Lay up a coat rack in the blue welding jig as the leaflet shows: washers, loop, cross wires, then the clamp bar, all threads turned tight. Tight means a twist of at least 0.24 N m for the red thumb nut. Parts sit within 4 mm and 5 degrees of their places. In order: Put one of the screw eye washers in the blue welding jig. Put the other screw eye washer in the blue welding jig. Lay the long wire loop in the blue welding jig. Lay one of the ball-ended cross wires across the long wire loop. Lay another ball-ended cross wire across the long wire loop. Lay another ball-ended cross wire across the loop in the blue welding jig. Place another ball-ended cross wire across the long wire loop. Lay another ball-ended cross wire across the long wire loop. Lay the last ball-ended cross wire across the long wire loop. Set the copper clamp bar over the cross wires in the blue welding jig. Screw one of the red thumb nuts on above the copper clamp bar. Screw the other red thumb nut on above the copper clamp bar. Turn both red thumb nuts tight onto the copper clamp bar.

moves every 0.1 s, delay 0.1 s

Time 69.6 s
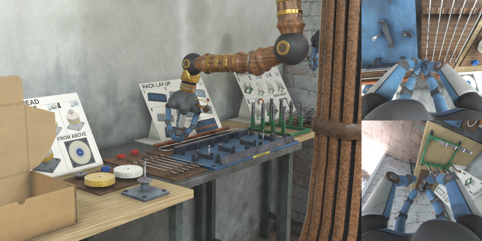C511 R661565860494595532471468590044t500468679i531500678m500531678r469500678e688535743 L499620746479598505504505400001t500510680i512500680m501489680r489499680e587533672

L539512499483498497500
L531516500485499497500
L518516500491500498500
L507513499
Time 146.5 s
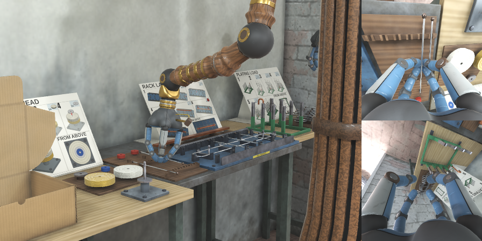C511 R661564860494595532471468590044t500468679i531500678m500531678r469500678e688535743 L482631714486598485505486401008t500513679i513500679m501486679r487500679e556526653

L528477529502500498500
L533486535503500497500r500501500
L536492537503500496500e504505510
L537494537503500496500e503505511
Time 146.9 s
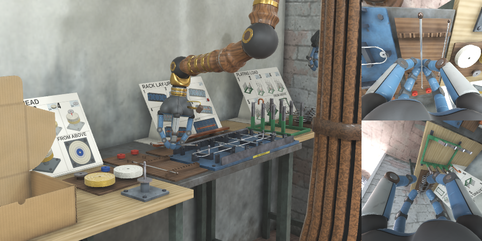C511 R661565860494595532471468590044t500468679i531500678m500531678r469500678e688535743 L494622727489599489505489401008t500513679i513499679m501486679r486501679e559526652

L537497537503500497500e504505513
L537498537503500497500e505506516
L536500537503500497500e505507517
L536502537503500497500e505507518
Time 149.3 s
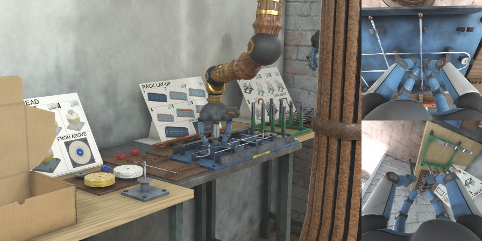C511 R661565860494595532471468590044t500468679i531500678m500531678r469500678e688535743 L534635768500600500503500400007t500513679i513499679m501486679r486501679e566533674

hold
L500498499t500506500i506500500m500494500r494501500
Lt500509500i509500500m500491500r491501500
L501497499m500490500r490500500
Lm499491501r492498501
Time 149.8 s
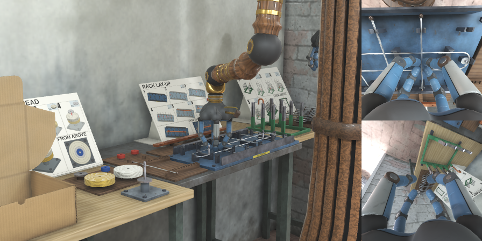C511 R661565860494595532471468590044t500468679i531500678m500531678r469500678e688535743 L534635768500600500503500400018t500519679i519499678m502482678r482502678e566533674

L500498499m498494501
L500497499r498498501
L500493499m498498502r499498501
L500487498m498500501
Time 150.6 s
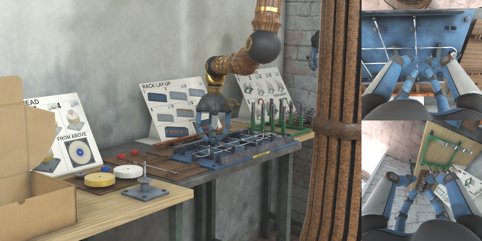C511 R661565860494595532471468590044t500468679i531500678m500531678r469500678e688535743 L530624764495600504503504400025t500522679i522500679m500477679r478500679e564531666

L466494460508500510500m500501500e494481451
L466495461507500509500e496480456
L465496461505499508500
L465497462502499507500
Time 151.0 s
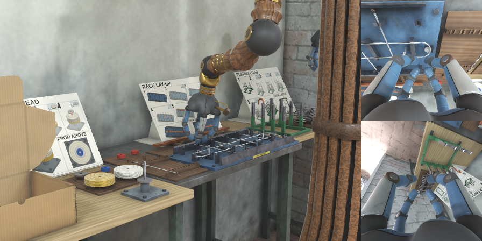C511 R661564860494595532471468590044t500468679i531500678m500531678r469500678e688535743 L514622747481597514502515401024t500522679i522500679m500478679r478500679e561523646

L465498462499500505500
L465500462496500503500e491490485
L465502462494499500500e487493492
L465503462493499497500e485495497
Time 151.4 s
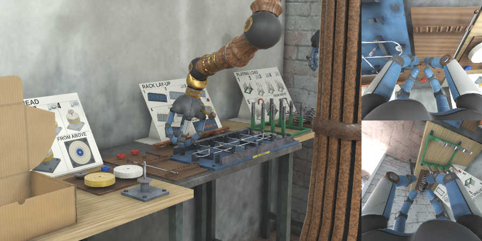C511 R661565860494595532471468590044t500468679i531500678m500531678r469500678e688535743 L498622731476596511502512401024t500522679i522500679m500478679r478500679e559518636

L465504463491499494500e480498504
L465506464489499493500e476500510
L468508468490498492500e475501514
L473510473491499493500
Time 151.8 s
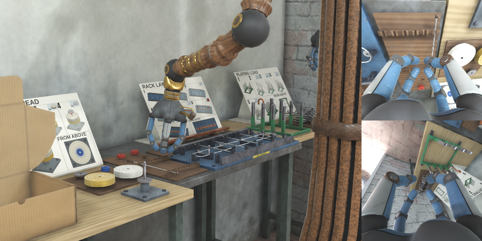C511 R661564860494595532471468590044t500468679i531500678m500531678r469500678e688535743 L482624715485599497503498400024t500522679i522500679m500478679r478500679e550516637

L484511483494499496500
L495511492497499499500
L500506497
hold
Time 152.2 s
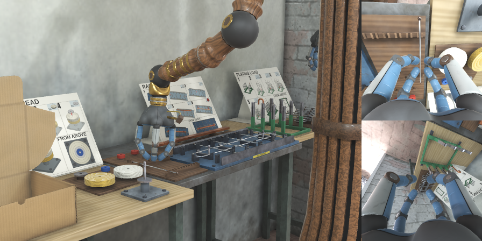C511 R660564860494595532471468590044t500468679i531500678m500531678r469500678e688535743 L476630709491599490505490401024t500522679i522500679m500478679r478500679e544517642

L502499500
hold
L501500500t500498500i498500500m500502500r502500500
L501504500t500495498i494500497m500506497r506500497
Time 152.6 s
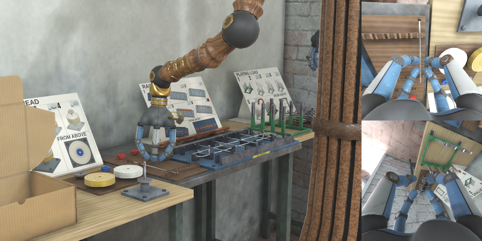C511 R661564860494595532471468590044t500468679i531500678m500531678r469500678e688535743 L476630709491599490505490401024t500522679i522500679m500478679r478500679e544517643

L501508500t500498500i498500500m500502500r502500500
L502513500
L502515499
L502514499
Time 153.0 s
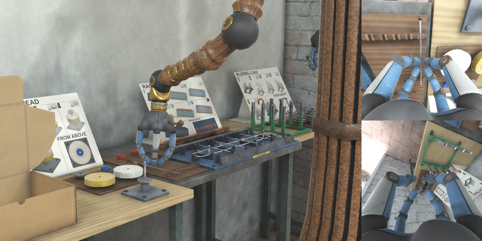C511 R661564860494595532471468590044t500468679i531500678m500531678r469500678e688535743 L476635709491599490505490401019t500519679i520500679m500480679r480500679e544518645

L502511499
L502508500
L501506500
hold
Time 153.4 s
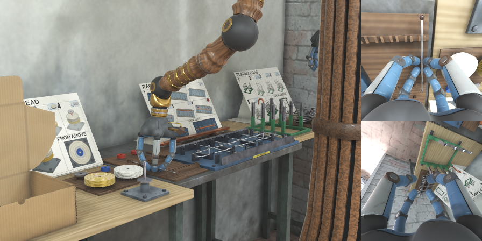C511 R661564860494595532471468590044t500468679i531500678m500531678r469500678e688535743 L476639709491599490505490401020t500520679i520500679m500480679r480500679e544520647

hold
hold
Lt500494500i496499501m500504501r505500500
hold
Lt500494500i495499500m500505500r505500500
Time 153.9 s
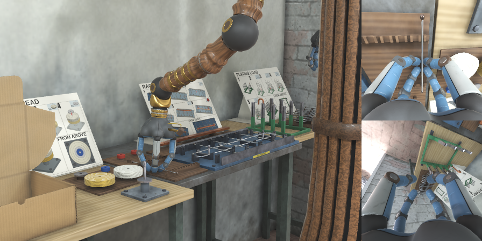C511 R661565860494595532471468590044t500468679i531500678m500531678r469500678e688535743 L476640709490599490505491401015t500517679i518500679m500482679r482500679e544520647

L501501499t500497498i497500498m501503498r503500498
Lt500493496i491500495m501510495r510500495
Lt500490494i486500492m500514492r515500492
Lt500488493i482500490m500518490r518500489
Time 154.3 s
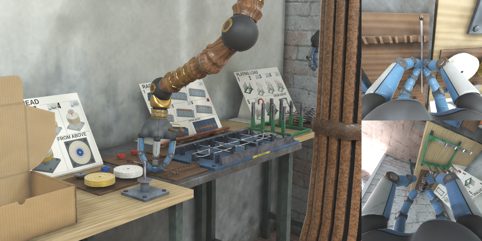C511 R661565860494595532471468590044t500468679i531500678m500531678r469500678e688535743 L476640708491599490505490401003t500511677i512500677m500489677r488500677e544520648

Lt500488493i483499489m500517489r517501489
hold
Lt500503501i505497503m500498501r499501501
Lt500499499i500497500m500503498r504500498
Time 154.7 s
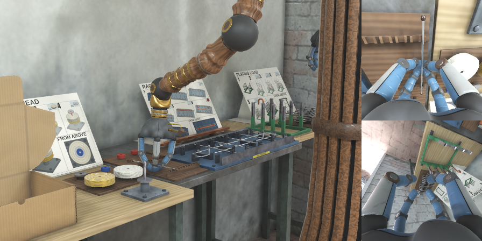C511 R661564860494595532471468590044t500468679i531500678m500531678r469500678e688535743 L476640708490599490505490401000t500509677i507503675m500490676r489500677e544520648

Lt500497499i497497499m500506497r506500497
hold
Lt500496498
Lt500502501i503499502m500499501r499501501
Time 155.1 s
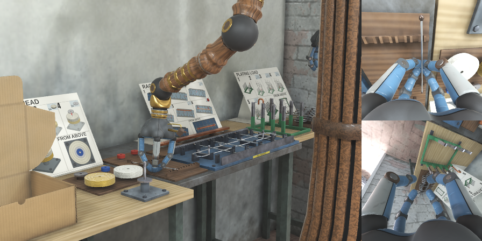C511 R661564860494595532471468590044t500468679i531500678m500531678r469500678e688535743 L476640708490599490505490401003t500510678i509501676m500488677r488499677e544520648

Lt500499500i501499501m500501500r501501500
Lt500496498i497499498m500505497r505500497
L501499500t500495498
Lt500497498i496499498m500504498r504500498
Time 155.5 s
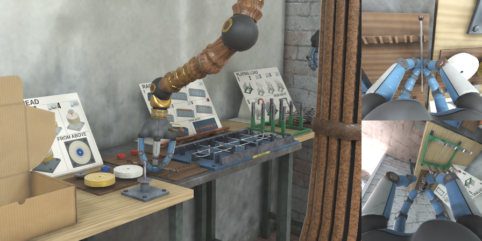C511 R661564860494595532471468590044t500468679i531500678m500531678r469500678e688535743 L476640708490599490505490401003t500511678i511501677m500488678r488500678e544520648

Lt500498499i498499499m500503499
hold
Li498499499m500503499r503501499
L502498500t500498499
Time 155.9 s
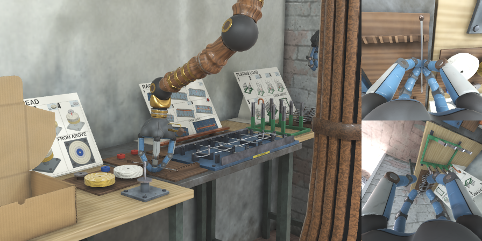C511 R661564860494595532471468590044t500468679i531500678m500531678r469500678e688535743 L476640708490599490505490401003t500511678i511501677m500488678r488500678e544520648

L502493500
L501487500r503500498
L503476501
L506467505500500499500
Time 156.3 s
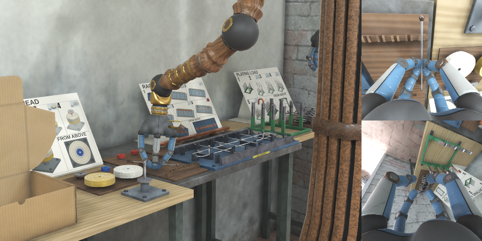C511 R661564860494595532471468590044t500468679i531500678m500531678r469500678e688535743 L476636709490599490505490401003t500511678i511501677m500488678r488499678e544519646

L516467514501500499500
L527474526502500498500e505500497
L535483535502500497500e505504505
L538491539503500497500e507508511
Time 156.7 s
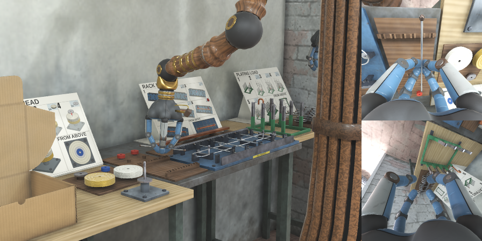C511 R661564860494595532471468590044t500468679i531500678m500531678r469500678e688535743 L485624717492599492505492400003t500511678i511501677m500488678r488499678e546518642

L540496541503500497500e509510514
L540499539503500497500e508510516
L540501539503500497500e508510518
L539503538503500497500e508511519
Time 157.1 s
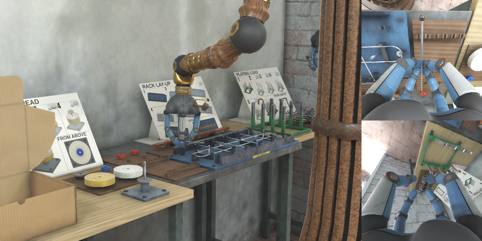C511 R661565860494595532471468590044t500468679i531500678m500531678r469500678e688535743 L502622734496600496504496400003t500511678i511501677m500488678r488499678e550522647

L537507536503500497500e508511520
L532510531502500498500e507509520
L521512520
L510512509501500499500
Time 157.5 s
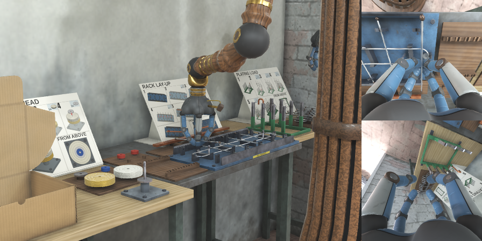C511 R661564860494595532471468590044t500468679i531500678m500531678r469500678e688535743 L517626749499600499504499400003t500511678i511501677m500488678r488499678e553526655

L503508502
hold
hold
hold
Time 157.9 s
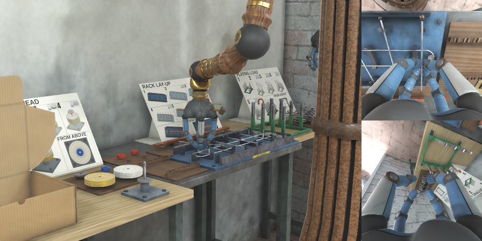C511 R661565860494595532471468590044t500468679i531500678m500531678r469500678e688535743 L518629750500600500504500400003t500511678i511501677m500488678r488499678e554527658

L501503498
L501507498
L501510499
L501510499
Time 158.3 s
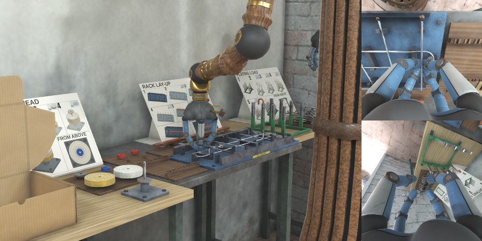C511 R661565860494595532471468590044t500468679i531500678m500531678r469500678e688535743 L518631750500600500504500400003t500511678i511501677m500488678r488499678e555527658

L501509499500499500500
L501507499
L501504499
hold
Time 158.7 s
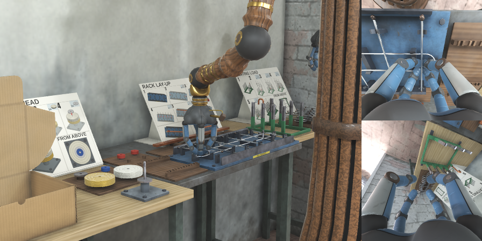C511 R661565860494595532471468590044t500468679i531500678m500531678r469500678e688535743 L518635749501600500505500400003t500511678i511501677m500488678r488499678e555528660

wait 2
Lt500501499i500499499m500500499r501501499
L501498499t500510501i509499501m500491501r491501501
L501497499t500519502i520499502m500481501r481501501
L501497499t500521501i522500502m500479501r479500501
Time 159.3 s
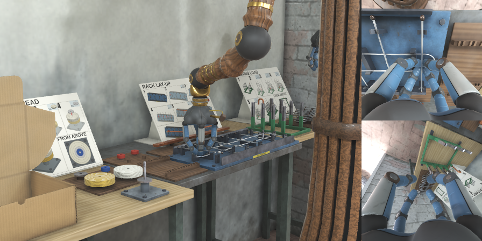C511 R661565860494595532471468590044t500468679i531500678m500531678r469500678e688535743 L518635750500600500505500400008t500514678i513500677m500487678r487500678e555528660

L501498499i517500501m500482501r484500501
L501497499m500487501r487500502
L500493498t500505500i503500500m499489501r489499502
L500488500t500504500m499491501
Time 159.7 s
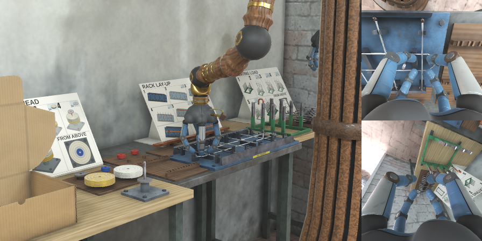C511 R661565860494595532471468590044t500468679i531500678m500531678r469500678e688535743 L519634749500600500505500400044t500532678i534500679m501469677r468500678e555527659

L500479507502500502500t500501500m499497501r499500500
L501474516505500504500m500502501r503500500
L502479530509500506500m500504500e500500500
L502488543512500508500t500499500e501504508
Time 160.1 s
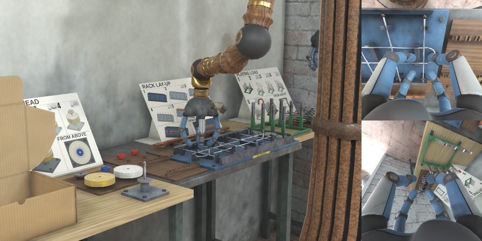C511 R661565860494595532471468590044t500468679i531500678m500531678r469500678e688535743 L518626753497600503505504400054t500536679i535500679m500462679r463500679e555527657

L502493549512500509500
L501493550511500508500
L501494550510501506500
L501495549508501504500
